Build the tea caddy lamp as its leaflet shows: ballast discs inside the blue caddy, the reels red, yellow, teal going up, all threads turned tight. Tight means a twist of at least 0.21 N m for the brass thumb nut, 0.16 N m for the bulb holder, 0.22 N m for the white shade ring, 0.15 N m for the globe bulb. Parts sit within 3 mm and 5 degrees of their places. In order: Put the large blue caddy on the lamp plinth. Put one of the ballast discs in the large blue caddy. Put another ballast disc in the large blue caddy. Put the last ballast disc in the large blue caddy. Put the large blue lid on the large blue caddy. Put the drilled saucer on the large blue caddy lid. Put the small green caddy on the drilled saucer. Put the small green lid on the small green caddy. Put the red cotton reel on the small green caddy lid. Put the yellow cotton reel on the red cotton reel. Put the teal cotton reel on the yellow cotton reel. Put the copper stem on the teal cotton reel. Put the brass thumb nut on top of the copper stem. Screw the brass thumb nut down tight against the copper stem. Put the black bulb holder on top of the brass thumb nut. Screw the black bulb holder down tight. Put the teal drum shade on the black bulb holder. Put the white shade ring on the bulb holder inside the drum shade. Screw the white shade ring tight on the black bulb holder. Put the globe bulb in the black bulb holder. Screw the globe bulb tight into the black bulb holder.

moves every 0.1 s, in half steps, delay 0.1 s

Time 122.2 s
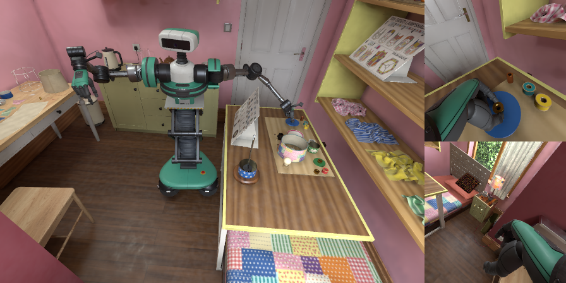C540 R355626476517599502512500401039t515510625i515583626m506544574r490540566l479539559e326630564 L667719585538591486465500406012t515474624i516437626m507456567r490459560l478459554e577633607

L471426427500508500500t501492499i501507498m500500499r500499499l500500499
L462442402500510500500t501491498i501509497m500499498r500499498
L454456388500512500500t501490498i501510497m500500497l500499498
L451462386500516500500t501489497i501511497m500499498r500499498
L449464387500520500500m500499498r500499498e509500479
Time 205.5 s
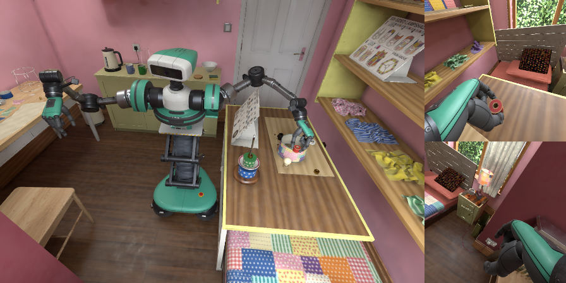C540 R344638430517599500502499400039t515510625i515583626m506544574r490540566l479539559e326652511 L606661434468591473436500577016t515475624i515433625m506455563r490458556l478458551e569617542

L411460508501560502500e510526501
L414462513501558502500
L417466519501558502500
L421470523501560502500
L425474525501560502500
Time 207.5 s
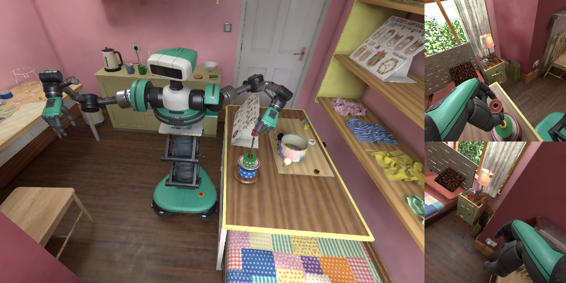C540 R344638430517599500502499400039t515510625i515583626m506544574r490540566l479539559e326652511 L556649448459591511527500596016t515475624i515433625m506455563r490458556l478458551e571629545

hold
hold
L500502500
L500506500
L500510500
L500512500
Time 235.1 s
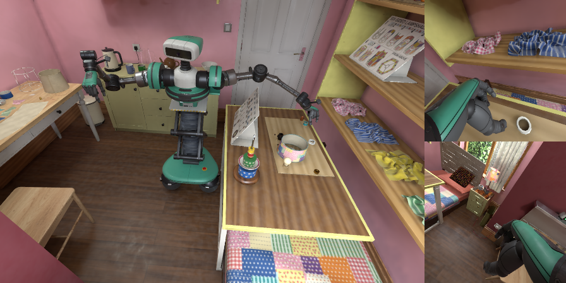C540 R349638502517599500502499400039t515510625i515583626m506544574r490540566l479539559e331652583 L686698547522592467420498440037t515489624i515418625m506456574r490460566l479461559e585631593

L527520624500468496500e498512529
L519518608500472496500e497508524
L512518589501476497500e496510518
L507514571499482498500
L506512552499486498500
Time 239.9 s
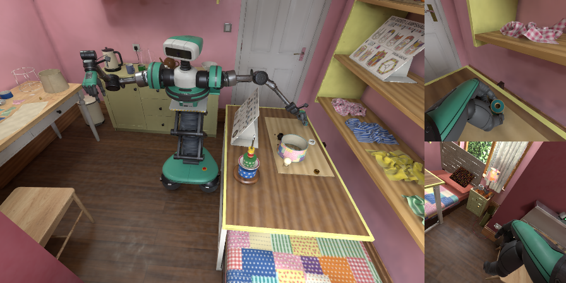C540 R349638502517599500502499400039t515510625i515583626m506544574r490540566l479539559e331652583 L693725581549580466442500418016t515476624i515433626m506456573r490460565l479461559e586638591

L499462498t501487497i502512497m500500497r500500497l501499497
L493434495500502500500m500500497r500500497
L480414481500506500500m500500497l500500498
L468404463500510500500m500500497r500500497l500500498
L455404443500516500500
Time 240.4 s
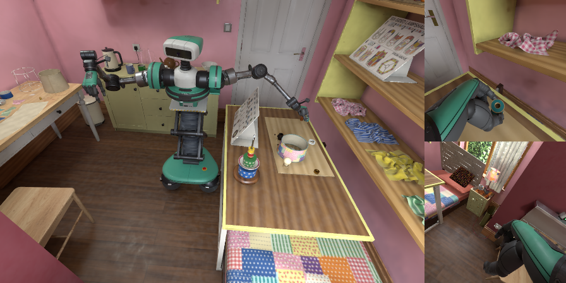C540 R349638502517599500502499400039t515510625i515583626m506544574r490540566l479539559e331652583 L690711579548580465441501420015t515475624i516433626m506456568r490460561l479460555e584630598

L443410429498520501500i501513497m500500497r500500497l500499498e467428536
L436416421498520501500
L432420419500520500500m500500497r500499498l500499498
L430424418500520500500
L428428419498520501500
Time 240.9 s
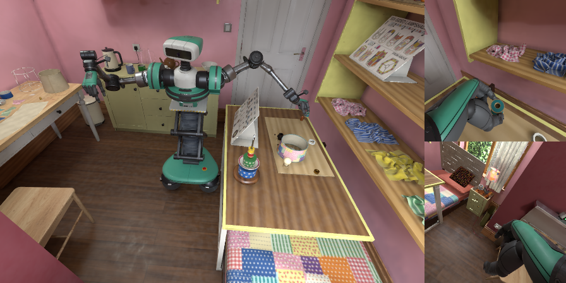C540 R349638502517599500502500400039t515510625i515583626m506544574r490540566l479539559e331652583 L676689561543580459429501429015t515475624i515433626m506456564r491459558l479459552e576613606

L425432418498518501500m500499499r499499499l500499499
L423434419501516502500
L422436417501514502500
L421438418498512501500r500498499
L418440417498512501500e497502515
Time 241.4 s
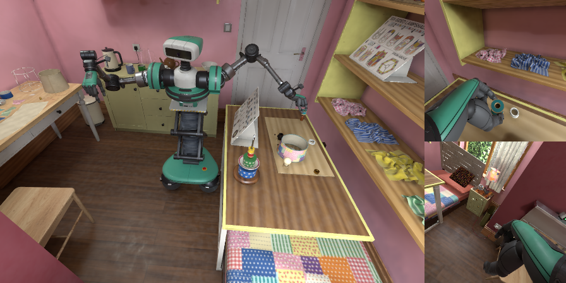C540 R349638502517599500502499400039t515510625i515583626m506544574r490540566l479539559e331652583 L657672541537580453420501439016t515475624i515433626m506455563r490458556l478458551e570604609

L414442419499510503500e511528519
L414444419e516526505
L413448420498506501500
L409450418
L406454420500504500500
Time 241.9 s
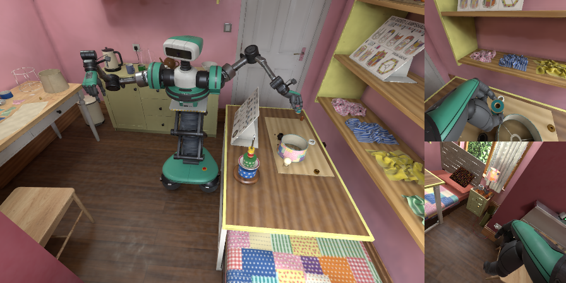C540 R349638502517599500502499400039t515510625i515583626m506544574r490540566l479539559e331652583 L636657521534580450417501445016t515475624i515433626m506455563r490457556l478458551e571605610

L404456421501504502500
L404460421501506502500
L403466419498506501500
L401470420498508501500
L399474421498510501500e516508425
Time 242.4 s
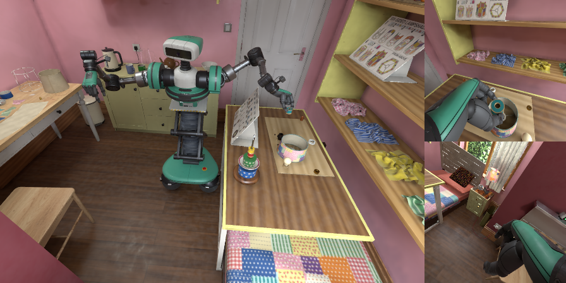C540 R349638502517599500502499400039t515510625i515583626m506544574r490540566l479539559e331652583 L612647501532580449415501448016t515475624i515433626m506455563r490457556l478458551e575605598

L398480422501514502500e510506424
L396488423501518502500e503502423
L395494421498524501500e496494427
L395500421498528501500e486482433
L396506423498532501500e477474437
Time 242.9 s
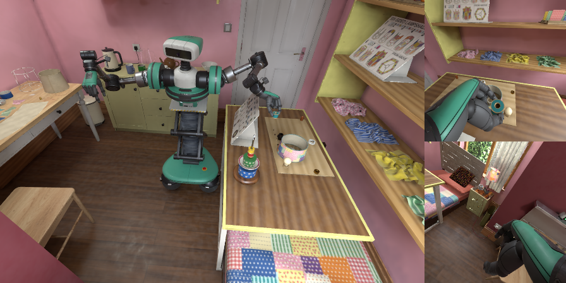C540 R349638502517599500502499400039t515510625i515583626m506544574r490540566l479539559e331652583 L587643481525580446408501460016t515475624i515433626m506455563r490457556l478458551e577606579

L395514425499534503500e471474443
L401516429499536503500
L413518438499534503500
L432518451499530503500
L451518465499524503500
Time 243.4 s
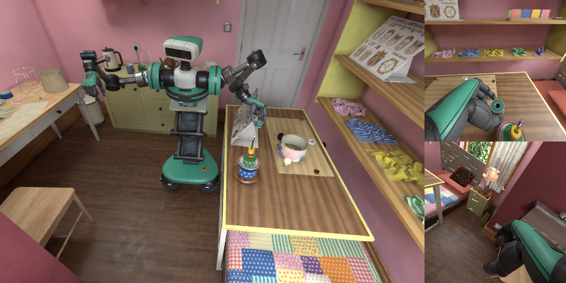C540 R349638502517599500502500400039t515510625i515583626m506544574r490540566l479539559e331652583 L563646464509580441401501486016t515475624i515433626m506455563r490457556l478458551e570600565

L471514480498516501500
L488506491
L496502497
hold
L500500500
L501498497
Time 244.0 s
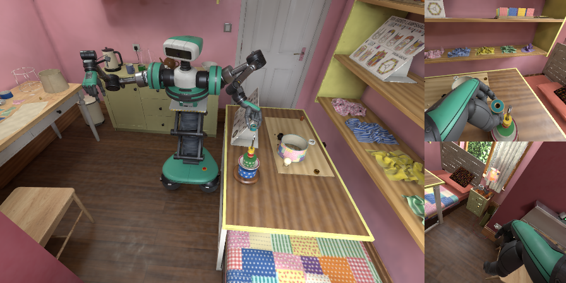C540 R349638502517599500502499400039t515510625i515583626m506544574r490540566l479539559e331652583 L557648460503580440400500495016t515475624i515433626m506455563r490457556l478458551e569599561

L502498478
L505498459
L504500450
L504502454
L502502471
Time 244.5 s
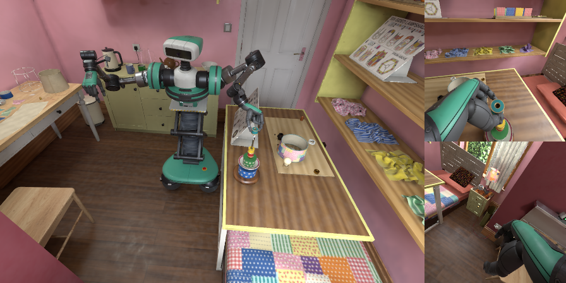C540 R349638502517599500502499400039t515510625i515583626m506544574r490540566l479539559e331652583 L558648452503580440400500495016t515475624i515433626m506455563r490457556l478458551e566598556

L501500490
hold
hold
hold
L500502500
L500508500
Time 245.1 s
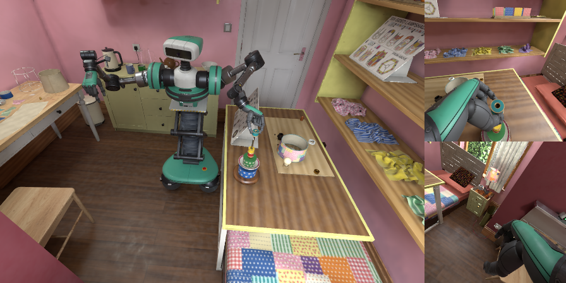C540 R349638502517599500502499400039t515510625i515583626m506544574r490540566l479539559e331652583 L559648450503580440400500495016t515475624i515433626m506455563r490457556l478458551e564598554

L500512500
L500512500
L501512502
hold
hold
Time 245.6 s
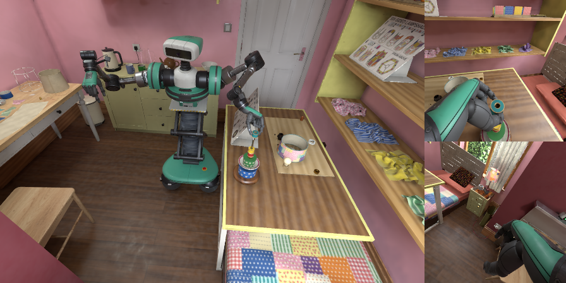C540 R349638502517599500502499400039t515510625i515583626m506544574r490540566l479539559e331652583 L558651450503580440400500495016t515475624i515433626m506455563r490457556l478458551e564599553

hold
L500504500500502500500
L502520499500504500500
L502540499500508500500
L503560501500512500500
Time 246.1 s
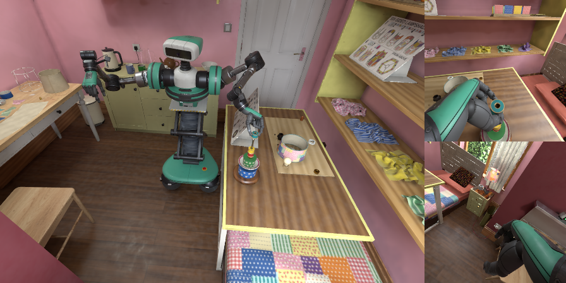C540 R349638502517599500502499400039t515510625i515583626m506544574r490540566l479539559e331652583 L558652450503580440400500496016t515475624i515433626m506455563r490457556l478458551e565599553

L503572501500514500500
L503570501501512502500
L502560499501510502500
L500540500500508500500
L501526502500506500500
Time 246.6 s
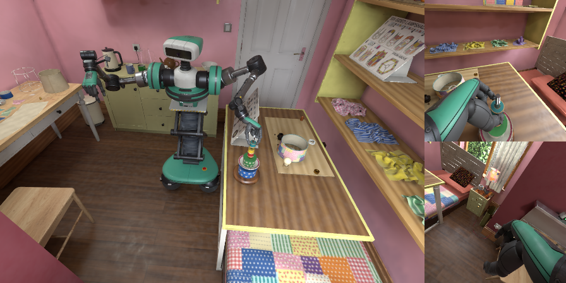C540 R349638502517599500502499400039t515510625i515583626m506544574r490540566l479539559e331652583 L558668449496580440400500506016t515475624i515434626m506455563r490457556l478458551e569605552

L500512500
hold
L502504499
hold
L502500499500500500500
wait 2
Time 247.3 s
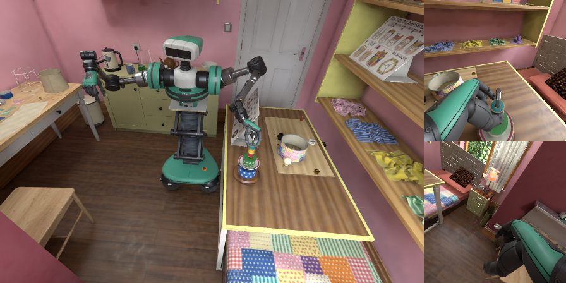C540 R349638502517599500502499400039t515510625i515583626m506544574r490540566l479539559e331652583 L558671450495580440400500508016t515475624i515434626m506455563r490457556l478458551e570607553

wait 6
Lt500492498i501508498
L500502500t500498500i500502500
L500504500t500501500i500499500
Lt500501500i500498500
Lt500502500i500498500
Lt500502500i500498500
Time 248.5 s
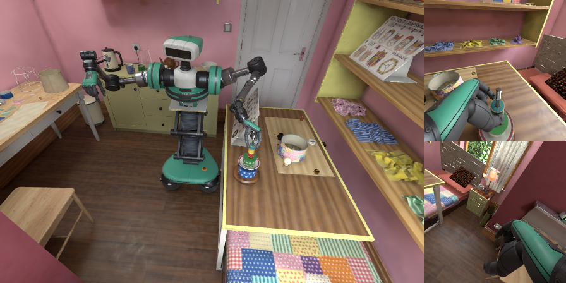C540 R349638502517599500502499400039t515510625i515583626m506544574r490540566l479539559e331652583 L559672450495580440400500508019t515477624i515432626m506455563r490457556l478458551e570607552

Lt500506500i500493500m500501503r500501502l500501501
Lt500509500i500490500m500501506r500504504l501502505
Lt500507500r500501505l500501503
Lm500500506r500501503l501502506
Lm500500506r500499504
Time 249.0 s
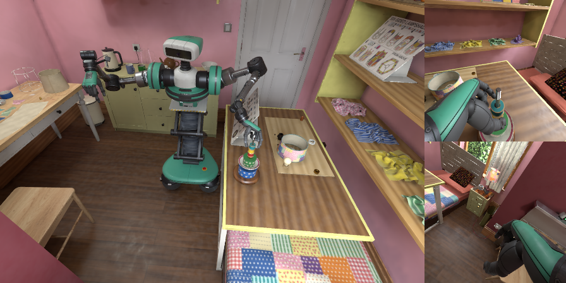C540 R349638502517599500502499400039t515510625i515583626m506544574r490540566l479539559e331652583 L558672450495580440400500508032t515486624i515422626m506456568r490459560l478459554e570607552

hold
Lr500499503l500500502
Lr500500502
L501496506l500500501
L504490528r500501501
L512482555500498500500t500499500r500501501
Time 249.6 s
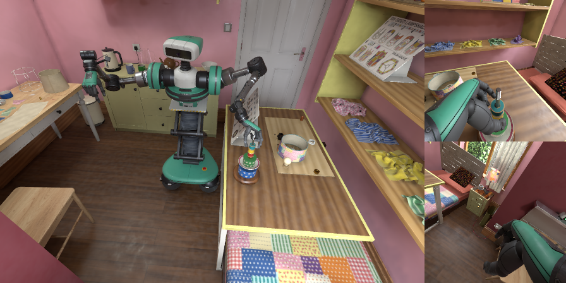C540 R349638502517599500502499400039t515510625i515583626m506544574r490540566l479539559e331652583 L559671450495580440400500508033t515486624i515421626m506456574r490459565l479461559e570607553

L524478581502492499500
L541480591502484499500e540526576
L564490588504470500500r500500501
L587502580507460501500
L602512569509454500500e509504541
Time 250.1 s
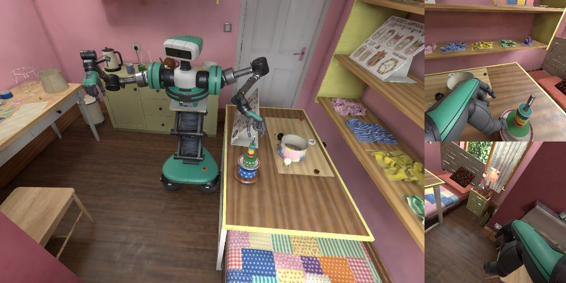C540 R349638503517599500502499400039t515510625i515583626m506544574r490540566l479539559e331652583 L566667468501581441400500498032t515486624i515421626m506456574r490460566l479461559e579612569

L607520566509454500500e500490534
L608524568509456500500e496482534
L606524572507460501500e494480535
L603528576505464502500e491476537
L601528579505468502500e489474538
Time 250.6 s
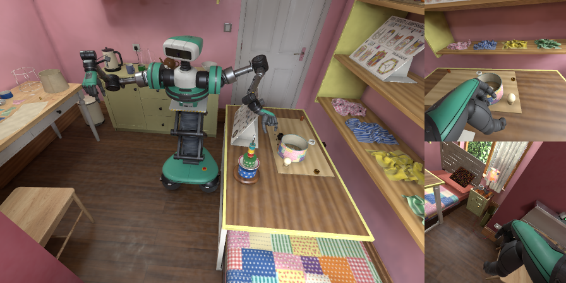C540 R349638502517599500502499400039t515510625i515583626m506544574r490540566l479539559e331652583 L591673485519584450407500464032t515486624i515421626m506456574r490460566l479461559e579610579

L597532581505472502500e486476537
L593530581505474502500e486478533
L592532584505476502500
L590530585503480501500
L589532588503482501500
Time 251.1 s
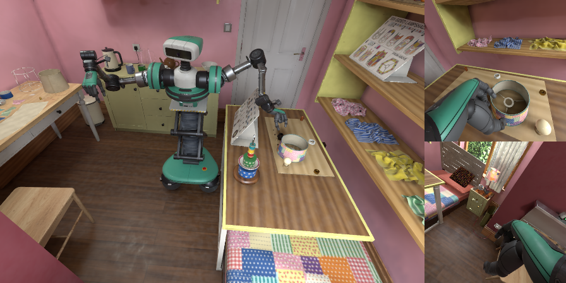C540 R349638502517599500502499400039t515510625i515583626m506544574r490540566l479539559e331652583 L615681506528587459418500443032t515486624i515421626m506456574r490460566l479461559e576605588

L588530589503482501500
L586530590504484503500
L584528591504486503500
L582528592504486503500
L582528592504488503500
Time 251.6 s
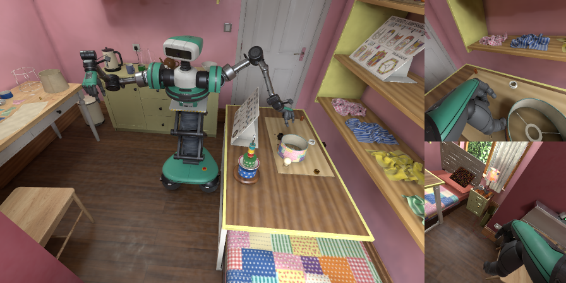C540 R349638502517599500502499400039t515510625i515583626m506544574r490540566l479539559e331652583 L637689528532588465426499432032t515486624i515421626m506456574r490460566l479461559e574603595

L581528593503490501500e501502506
L582528594503492501500
L581526597504492503500
L578528596504494503500
L578526596504496503500
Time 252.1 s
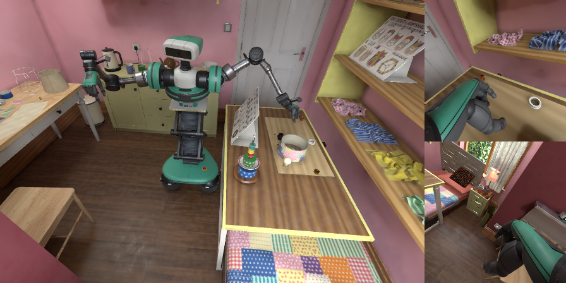C540 R349638502517599500502499400039t515510625i515583626m506544574r490540566l479539559e331652583 L657697552532590470432500426032t515486624i515421626m506456574r490460566l479461559e575605597

L576528597504496503500
L577526599
L576528600503498501500
L576530600504498503500
L572532597
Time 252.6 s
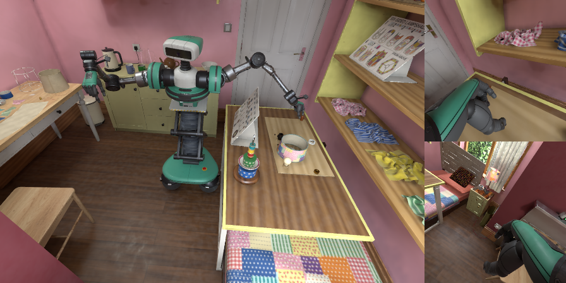C540 R349638502517599500502499400039t515510625i515583626m506544574r490540566l479539559e331653583 L676704577531591473434500425032t515486624i515421626m506456574r490460566l479461559e579613599

L563532586
L552532570503500501500
L536530549
L523526529
L509516513
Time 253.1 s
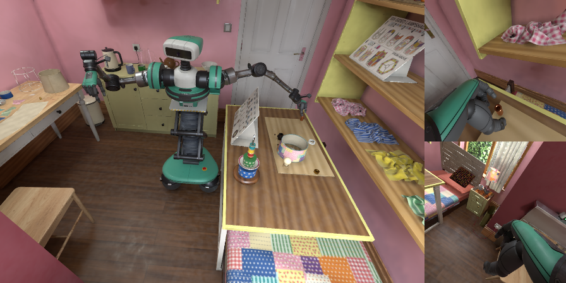C540 R349638502517599500502499400039t515510625i515583626m506544574r490540566l479539559e331653583 L690712597529592474434500425032t515486624i515421626m506456574r490460566l479461559e584629600

hold
hold
hold
L497522499t500496500i500505500
L497542499501500502500t500497500i501504500
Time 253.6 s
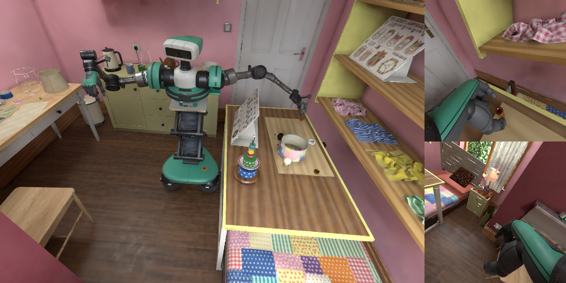C540 R349638502517599500502499400039t515510625i515583626m506544574r490540566l479539559e331652583 L692714598530592475434501425032t515486624i515421626m506456574r490460566l479461559e584632599

L497550499t500492499i501508499m500500498r500500498l500500498
L500542500t500497500i500501500m500500501r499500500l501500500
L500524500t500497499i500504499m499500500
L500508500t499501500i499498500m500500501r500500501l500500501
Lt500501500
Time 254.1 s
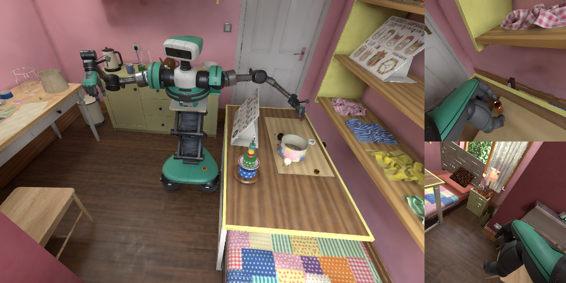C540 R349638502517599500502499400039t515510625i515583626m506544574r490540566l479539559e331652583 L691723598529592475434500425023t515480624i515427625m506456574r490460566l479461559e585638596

hold
Li500499500
Lt500495500i500506500
Lt500489500i501511500
Lt500489500i501512500
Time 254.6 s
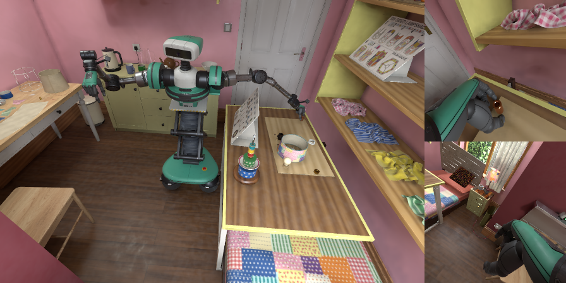C540 R349638502517599500502499400039t515510625i515583626m506544574r490540566l479539559e331652583 L691723598529592475434500425021t515478624i515428625m507456574r490460566l478461559e585638596

Lt500490500i501511500
Lt500495500i500505500
Lt500500499i500503499
Lt501495498i501507497m500500498r500500498l501500499
Lt501491497i502511496m500500497r500500497l501500497
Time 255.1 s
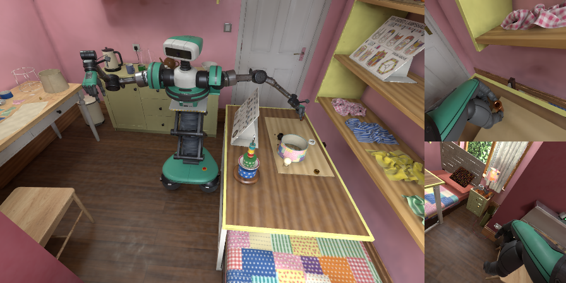C540 R349638502517599500502499400039t515510625i515583626m506544574r490540566l479539559e331652583 L691723598529592475434501425009t515471624i515437626m507456574r490460566l478461559e585638596

L500486500t501489497
L499462498t501489497m500500497r500500497l501500497
L494436489500504500500m500500497r500500497l501500497
L487418473500510500500m500500497
L475414446500518500500m500500497r500500497l500500498
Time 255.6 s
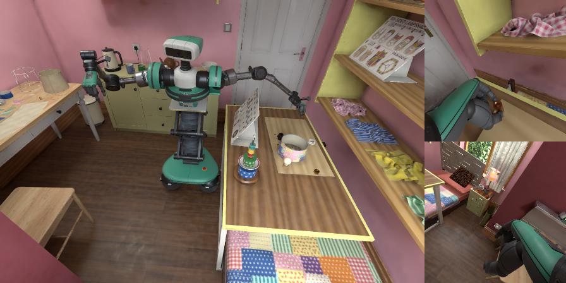C540 R349638502517599500502499400039t515510625i515583626m506544574r490540566l479539559e331652583 L690715597529592475433500426008t515470624i516439625m507456569r490460561l479461555e585633598

L463424420500528500500m500500497l500500498
L454438400498534501500
L450448393498538501500m500500497r500499498l500499498
L447454392498536501500
L446456393498536501500
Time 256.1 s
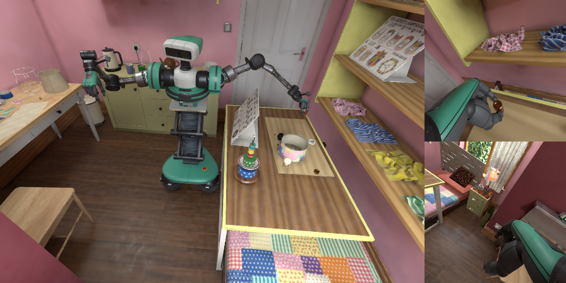C540 R349638502517599500502500400039t515510625i515583626m506544574r490540566l479539559e331652583 L680699576522592469417501445008t515470624i516439625m507456565r490460558l479460552e579615603

L444456394498534501500m500499498r499499498l500499499
L444454394500532500500
L445452396500530500500
L445450396498528501500r500498499l500499500
L444450398498526501500
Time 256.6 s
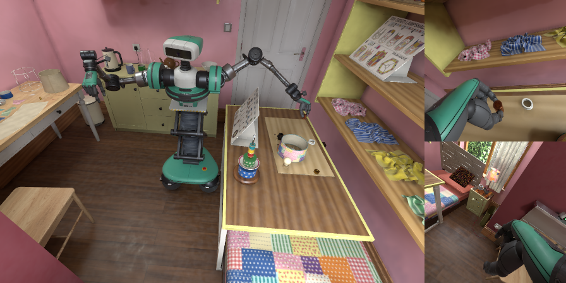C540 R349638502517599500502499400039t515510625i515583626m506544574r490540566l479539559e331652583 L667687549513592464405501469008t515470624i516439625m507455563r490459556l478459551e574607603

L444446398499524503500
L443444401501524502500
L440444403498522501500
L438444404498520501500
L434444406498520501500
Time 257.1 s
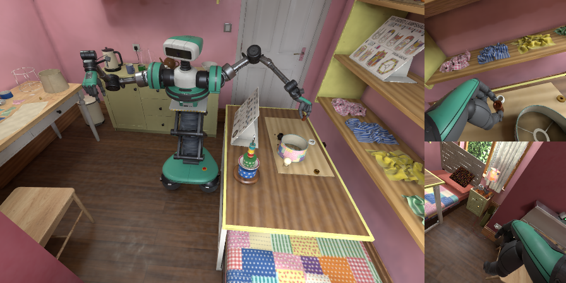C540 R349638502517599500502499400039t515510625i515583626m506544574r490540566l479539559e331652583 L653673524505592462401501488008t515470624i516439625m507455562r490457556l478458551e572603602

L431446408500520500500
L427448410500520500500e498490476
L424450412500522500500e498490476
L420452414500522500500e500494475
L415456417499524503500e503496476
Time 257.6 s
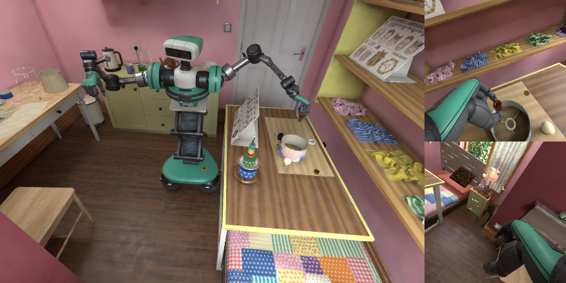C540 R349638502517599500502500400039t515510625i515583626m506544574r490540566l479539559e331652583 L635660501499593462400501506008t515470624i516439625m507455562r490457556l478458551e572601597

L410460419499524503500
L406464424498526501500
L400470427500528500500
L398474431500528500500
L394478433500530500500
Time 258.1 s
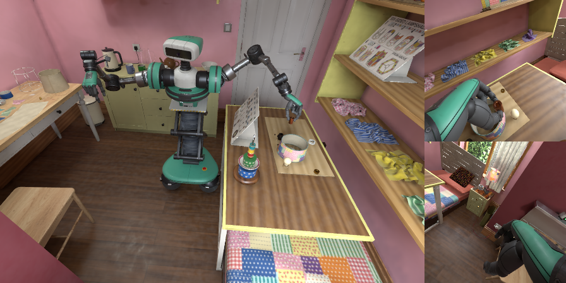C540 R349638502517599500502499400039t515510625i515583626m506544574r490540566l479539559e331652583 L612651482490593464404500527008t515470624i516439625m507455562r490457556l478458551e573600590

L394480435498530501500e502500467
L391484439499530503500e500498463
L389486440499532503500e497498458
L388490441498532501500
L395492446498530501500
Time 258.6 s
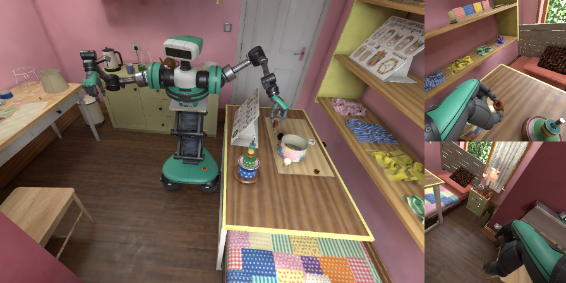C540 R349638502517599500502499400039t515510625i515583626m506544574r490540566l479539559e331652583 L584647466481592467414500551008t515470624i516439625m507455562r490457556l478458551e573600581

L406496454500526500500
L425498464501522502500
L444502474499518503500
L466502484498512501500
hold
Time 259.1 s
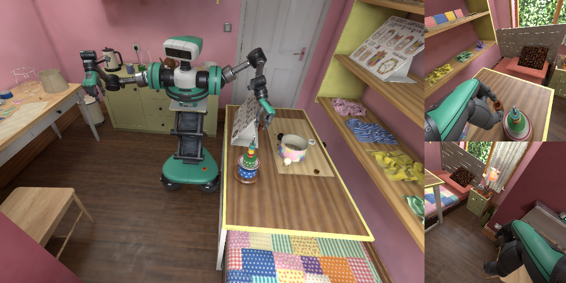C540 R349638502517599500502499400039t515510625i515583626m506544574r490540566l479539559e331652583 L565646456474592472425500566008t515470624i516439625m507455562r490457556l478458551e572599571

L496498500
hold
hold
L491498487
L478498473
